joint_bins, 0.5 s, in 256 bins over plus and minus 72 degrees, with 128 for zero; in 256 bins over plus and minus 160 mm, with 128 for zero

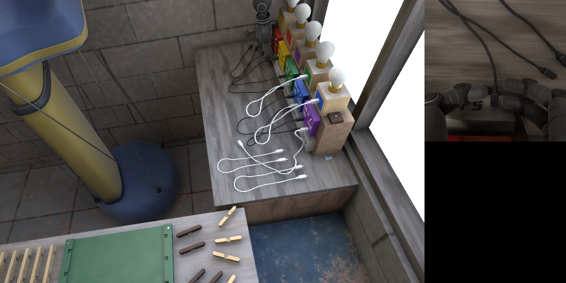R joints 80 17 -117 73 -57 -7 74, 856 -72 816, 10 -2 -99, 27 96 1, 21, tips 0 -22 158, 15 21 160, -15 21 160. Torso joints 906. Camera 297 -1047 1683, 14 57 -81, 93 -36 -10

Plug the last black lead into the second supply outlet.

130 129 129 134 126 127 128 34 128 128 128 128 128 128 128 128 128 128
